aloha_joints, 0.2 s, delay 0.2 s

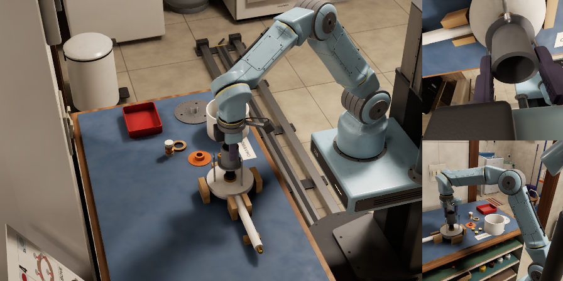R joints -13 28 20 80 -35 88 9, 544 239 1036, 0 1 -100, -2 -100 -1, 45. Torso joints 427. Camera 911 1550 2172, -18 -76 -62, -97 26 -3
[-0.229, 0.487, 0.355, 1.391, -0.612, 1.530, 0.162, 0.62, 0.427]

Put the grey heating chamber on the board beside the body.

[-0.310, 0.464, 0.349, 1.230, -0.697, 1.769, 0.110, 0.49, 0.427]
